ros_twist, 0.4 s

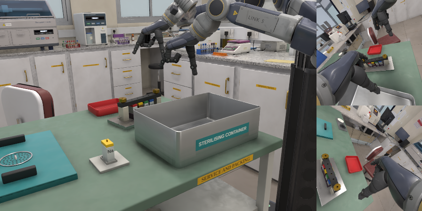R 529 1 226, 15 -1 -99, 98 -15 15, 72, tips 15 -12 123, 15 106 124, 6 44 74, -10 40 66, -21 39 60. L 425 188 197, 9 -24 -97, -91 37 -18, 72, tips 15 12 123, 15 -106 124, 6 -43 74, -10 -40 66, -21 -39 60. Base. Camera 464 1079 347, 3 -95 -30, -100 -2 -3

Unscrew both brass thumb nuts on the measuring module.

right_twist: {linear: {x: -0.033, y: -0.087, z: -0.071}, angular: {x: 0.04, y: 0.28, z: -0.31}}
right_gripper: {position: 0.072}
right_thumb: {thumb_x: 0.000, thumb_y: 0.000, thumb_z: 0.000}
right_index: {index_x: 0.000, index_y: 0.000, index_z: 0.000}
right_middle: {middle_x: 0.000, middle_y: 0.000, middle_z: 0.000}
right_ring: {ring_x: 0.000, ring_y: 0.000, ring_z: 0.000}
right_little: {little_x: 0.000, little_y: 0.000, little_z: 0.000}
left_twist: {linear: {x: 0.000, y: -0.001, z: 0.000}, angular: {x: 0.00, y: 0.00, z: 0.00}}
left_gripper: {position: 0.072}
left_thumb: {thumb_x: 0.000, thumb_y: 0.000, thumb_z: 0.000}
left_index: {index_x: 0.000, index_y: 0.000, index_z: 0.000}
left_middle: {middle_x: 0.000, middle_y: 0.000, middle_z: 0.000}
left_ring: {ring_x: 0.000, ring_y: 0.000, ring_z: 0.000}
left_little: {little_x: 0.000, little_y: 0.000, little_z: 0.000}
cmd_vel: {linear: {x: 0.000, y: 0.000}, angular: {z: 0.000}}
